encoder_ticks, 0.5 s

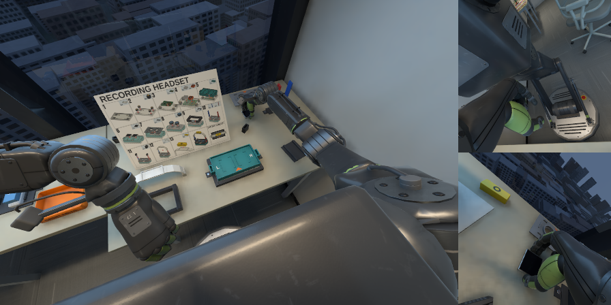R joints 42 29 -31 59 36 -53 6, 640 -325 15, 0 -1 -100, 100 4 0, 49, tips 15 14 124, 24 78 125, 6 79 125, -10 40 66, -21 39 60. L joints 99 43 -104 140 124 -67 -75, 168 111 212, 0 0 -100, 95 33 0, 14, tips 15 -26 124, 15 -67 125, 6 -44 74, -10 -40 66, -22 -39 59. Torso joints 447. Base. Head -20 58. Camera 88 -24 622, 50 -18 -85, -34 -94 0
2525,2381,1700,2716,2461,1448,2121,49,15,14,124,24,78,125,6,79,125,-10,40,66,-21,39,60,3173,2536,868,3644,3463,1291,1194,14,15,-26,124,15,-67,125,6,-44,74,-10,-40,66,-22,-39,59,447,0,0,2048,1822,2707

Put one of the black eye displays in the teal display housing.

2527,2376,1699,2702,2461,1457,2116,32,15,22,124,24,74,124,6,74,125,-10,40,63,-21,39,57,3173,2535,868,3641,3464,1290,1192,14,15,-26,124,15,-67,125,6,-44,75,-10,-40,66,-21,-39,59,447,0,0,2048,1822,2706
